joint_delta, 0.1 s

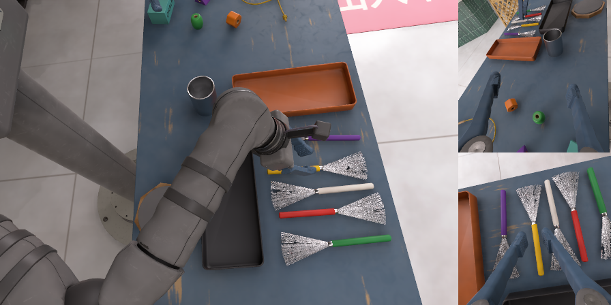R joints 61 43 -71 99 -164 91 34, 648 -240 872, 50 -5 -86, -10 -99 0, 28. L joints -13 71 2 130 113 -52 124, 423 228 964, 38 -74 -56, -89 -13 -44, 124. Camera 518 -441 1484, -5 38 -93, 98 -14 -11

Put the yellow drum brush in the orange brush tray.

R490495500489496487503500 L501500499500500500500500
